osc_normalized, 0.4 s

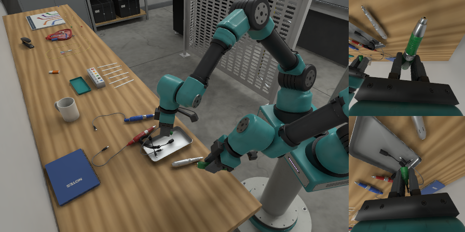R 692 0 126, 18 12 -98, 23 96 16, 13. L 569 201 149, 53 -12 -84, 20 98 -1, 23. Camera 759 630 783, -12 -73 -67, -98 18 -1

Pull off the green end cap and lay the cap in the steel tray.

[-0.023, -0.037, -0.427, -0.241, -0.176, 0.145, 1.00, -0.119, 0.216, -0.450, 0.016, 0.047, 0.345, 0.97]
